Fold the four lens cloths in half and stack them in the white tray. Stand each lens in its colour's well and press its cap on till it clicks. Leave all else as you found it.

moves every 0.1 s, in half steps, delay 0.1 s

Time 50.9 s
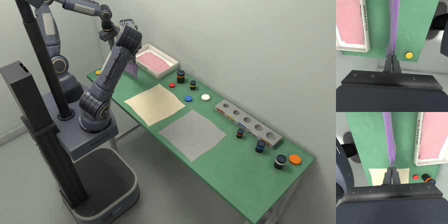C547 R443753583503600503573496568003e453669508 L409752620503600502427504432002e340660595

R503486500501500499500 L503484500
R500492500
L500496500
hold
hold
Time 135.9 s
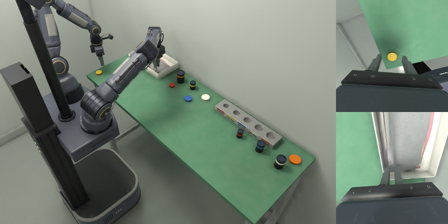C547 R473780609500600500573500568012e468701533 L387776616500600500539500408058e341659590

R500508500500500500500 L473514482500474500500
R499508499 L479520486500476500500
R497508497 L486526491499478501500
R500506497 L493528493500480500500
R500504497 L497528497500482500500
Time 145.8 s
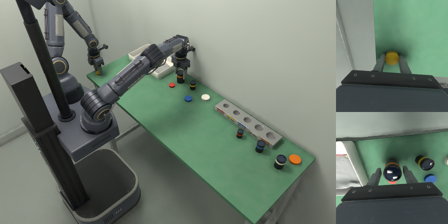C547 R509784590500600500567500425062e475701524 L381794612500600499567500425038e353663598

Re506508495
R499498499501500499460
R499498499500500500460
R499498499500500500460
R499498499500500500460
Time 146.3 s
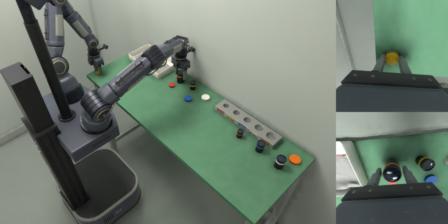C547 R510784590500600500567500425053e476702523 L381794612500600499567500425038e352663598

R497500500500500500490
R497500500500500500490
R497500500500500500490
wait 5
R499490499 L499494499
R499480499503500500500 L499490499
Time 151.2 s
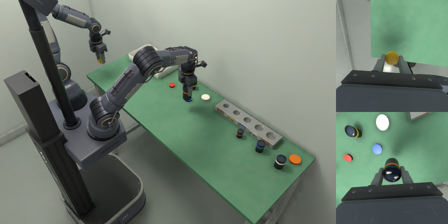C547 R518763530500600501547501412046e477671471 L392764602500600501572500430038e341657567

B495433536
B495433536
B494433536
B494437533
B495441532
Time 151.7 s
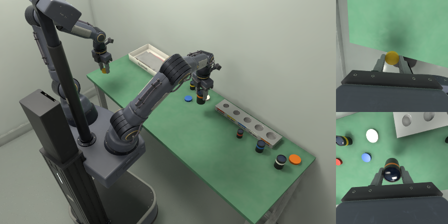C547 R536763522500600501558501418046e503671459 L402764577500600501580501440038e355657537

B496450527
B496458523
R496496501 B497468517
B498479511
B499489506
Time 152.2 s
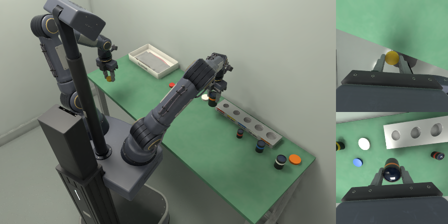C547 R550763518500600501565501424046e523671452 L411764560500600501585501448038e369657515

hold
hold
hold
hold
R505498493
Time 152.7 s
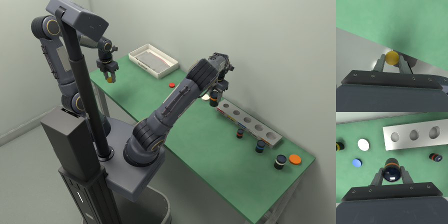C547 R551763518500600501566501425046e525671452 L412764559500600501586501449038e370657513

R512498489
R522496483
R532496476
R543498470
R549498464
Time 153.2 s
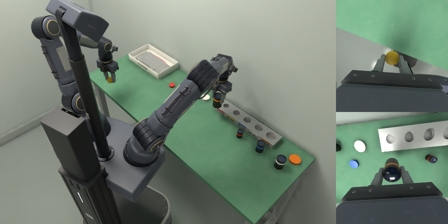C547 R557763514500600501566501425046e526671449 L412764559500600501586501449038e370657513

R557498459
R560498456
R565498455499500499500
R563498457
R563498457
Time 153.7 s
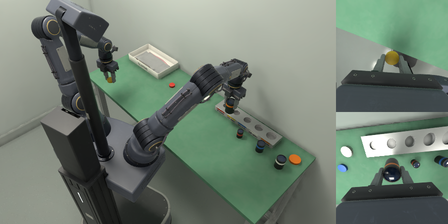C547 R571763505500600501566501425046e529673446 L412764559500600501586501449038e370657513

R562498455
R563498454
R563498454
R562498455499498499500
R563496457
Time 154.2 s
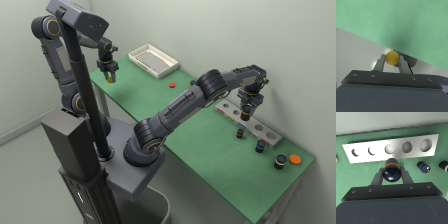C547 R589764493500600501566501425046e534677444 L412764559500600501586501449038e370657513

R563498457
R562498458e530534492
R563502459
R564506464
R560512471
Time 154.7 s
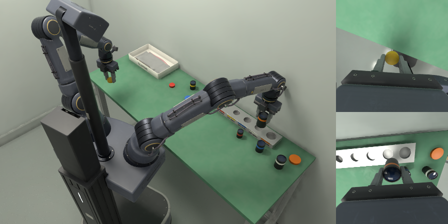C547 R608764480500600500567500426046e543688443 L412764558500600501586501449038e370657513

R551518476
R533522483
R518524490
R506520495
R499516499
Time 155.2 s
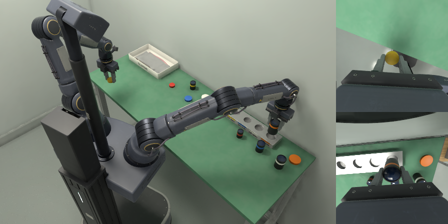C547 R618770476500600500567500426046e548697444 L412764558500600501586501449038e370657513

hold
hold
R497496500
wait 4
R496494501
hold
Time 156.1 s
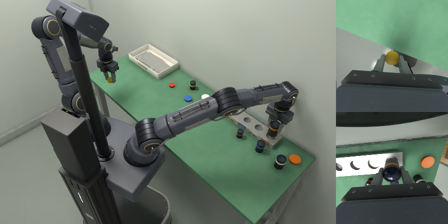C547 R618773476500600500567500426046e548697444 L412764558500600501586501449038e370657513

hold
hold
hold
R499500499
R499504499
R496506498
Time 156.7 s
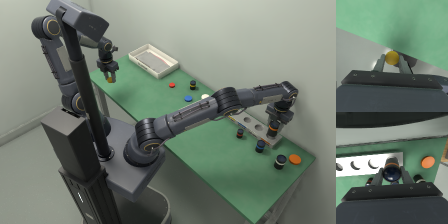C547 R618773476500600500567500426046e548697444 L412764558500600501586501449038e370657513

R496506498
R497506500
R497506500
R497506500
R497506497
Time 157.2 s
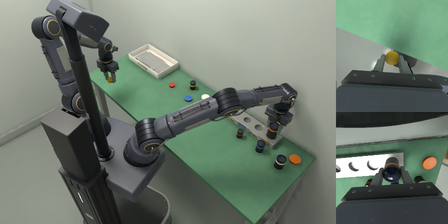C547 R618776476500600500567500426046e549698444 L412764558500600501586501449038e370657513

R496506498
R497506500
R497506500
R499506499
R497506500
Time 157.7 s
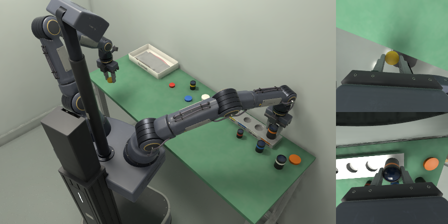C547 R618778476500600500567500426046e549699444 L412764558500600501586501449038e370657513

R497506500
R497504500
R499504499
R499506499
R497506500
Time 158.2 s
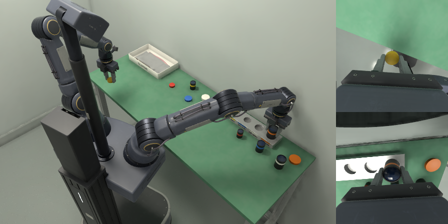C547 R618781476500600500567500426046e549700444 L412764558500600501586501449038e370657513

R496506498
R497496500
hold
hold
hold
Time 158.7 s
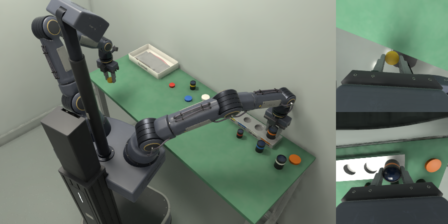C547 R618781476500600500567500426046e550700444 L412764558500600501586501449038e370657513

hold
hold
R497496500500500500514
R496498498500500500511
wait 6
R499488499
R499476499
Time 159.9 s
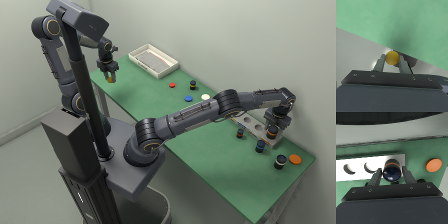C547 R618781476500600500567500426057e550700444 L412764558500600501586501449038e370657513

R499458501
R499446499
R498446486
R499456466
R499474445
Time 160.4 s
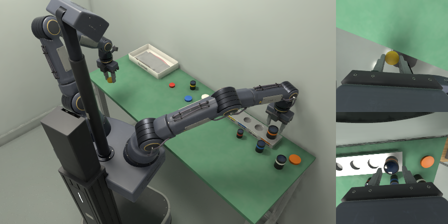C547 R618770474500600500567500426057e547695443 L412764559500600501586501449038e370657513

R500490428
R499498421
R500498419
R499498421
R499498421
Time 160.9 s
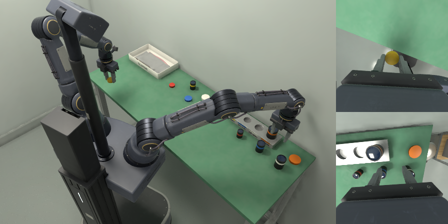C547 R619768455500600500567500426057e545691432 L412764558500600501586501449038e370657513

R500500422
R500502428
R498516450
R499530472
R498532489
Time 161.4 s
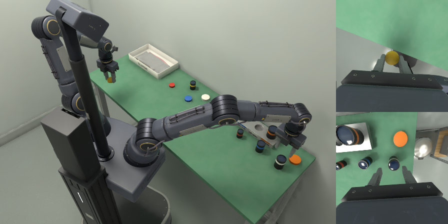C547 R619771438500600500567500426057e544692426 L412764558500600501586501449038e370657513

R497524497
R497512500500500500500
hold
hold
hold
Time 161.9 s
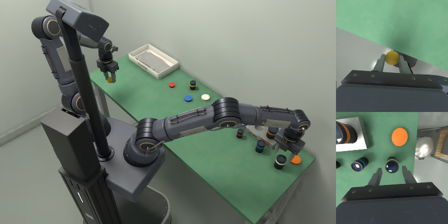C547 R619776437500600500567500426057e545693426 L412764558500600501586501449038e370657513

R497500500
R496506498
R496512498
R497516497
R497518497
R496518498
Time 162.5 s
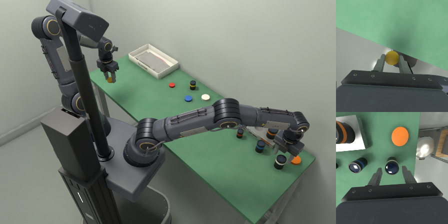C547 R619779437500600500567500426057e545694426 L412764558500600501586501449038e370657513

R496518498
R499518499
R499518499
R497518500
R497512500
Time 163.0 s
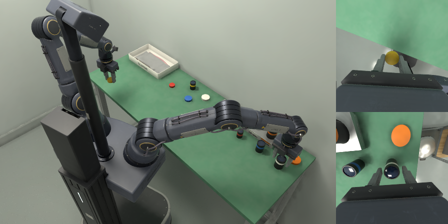C547 R619785437500600500567500426057e547696426 L412764558500600501586501449038e370657513

R499508499
R499502499
hold
R497496500500500500460
R497498500500500500460
R497498500500500500460
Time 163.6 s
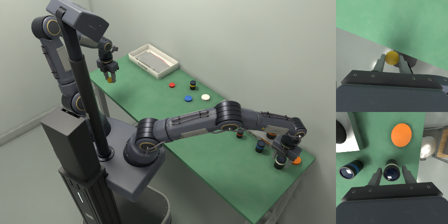C547 R619786436500600500567500426057e547697426 L412764558500600501586501449038e370657513

hold
R497496500500500500460
R499496499500500500490
R499498499500500500490
R497498500500500500490
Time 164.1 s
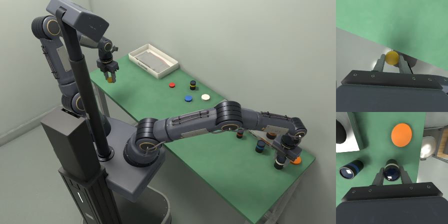C547 R619786436499600500567500426041e547697426 L412764558500600501586501449038e370657513

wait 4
R497490500
R497482500
R499468499
R497458500
R497446500500500497500
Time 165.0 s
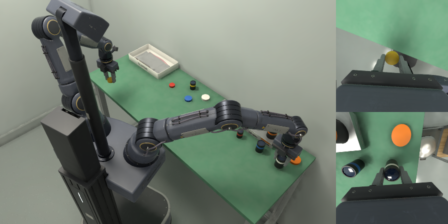C547 R619783437499600500567501426041e547696426 L412764558500600501586501449038e370657513

R497438500e486478494
R499428499
R497426500
R493438517
R488458535
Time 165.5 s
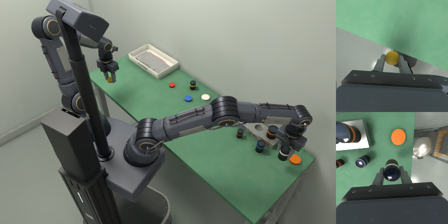C547 R619767437500600500567500426041e543690425 L412764558500600501586501449038e370657513

R484476554
R481490568
R478496574
R478496574
R478496574
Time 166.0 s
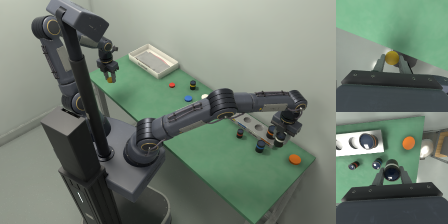C547 R615762451500600500567500426041e541686431 L412764559500600501586501449038e370657513

R479498573
R478498574
R478496574
R478496574
R479498573
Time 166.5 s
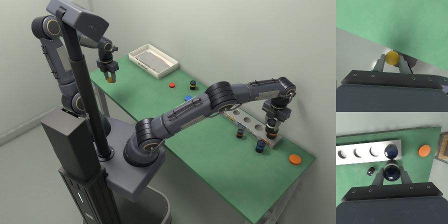C547 R610762472500600500567500426041e541685439 L412764558500600501586501449038e370657513

R479502570
R483508561
R488524538
R492540518
R496542504
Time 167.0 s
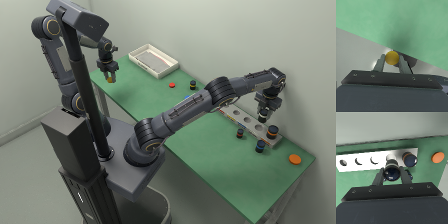C547 R606766489500600500567500426041e542688447 L412764559500600501586501449038e370657513

R497536500
R499528499
R499518499
hold
hold
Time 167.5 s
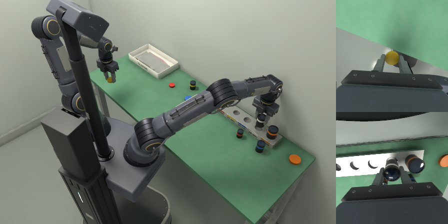C547 R606774489500600500567500426041e544690448 L412764558500600501586501449038e370657513

hold
R499500499
R500504500
R500506500
R499506499
R499506499
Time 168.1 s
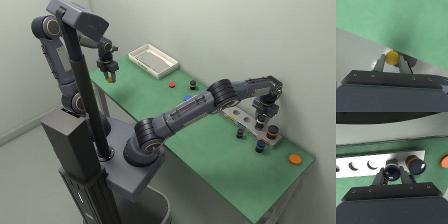C547 R606776489500600500567500426041e544691448 L412764559500600501586501449038e370657513

R497506500
R497508500
R496508498
R497508497
R499506499
